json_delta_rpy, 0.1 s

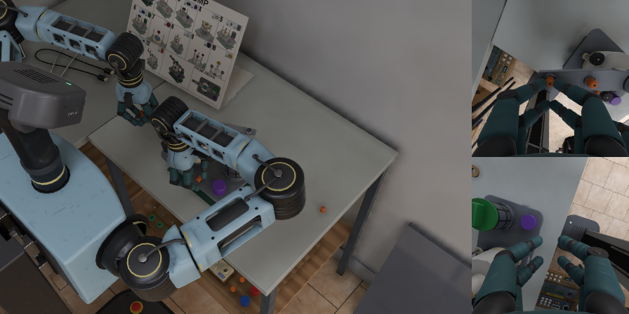R 346 -40 177, 6 -16 -98, -95 -31 0, 22, tips 18 -19 131, 19 19 131, -19 19 131, -19 -19 131. L 368 176 223, 0 0 -100, 56 -83 0, 8, tips 19 11 130, 19 -13 130, -19 -6 129, -19 6 129. Base. Camera -98 -599 1230, 43 40 -81, 68 -73 0

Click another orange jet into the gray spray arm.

{"right": {"position": {"x": 0.2, "y": 2.2, "z": -3.4}, "rotation": {"roll": -2.2, "pitch": -1.2, "yaw": 5.6}}, "left": {"position": {"x": 7.9, "y": 4.5, "z": -0.2}, "rotation": {"roll": -0.1, "pitch": 0.2, "yaw": -3.5}, "grip": 0.00}}
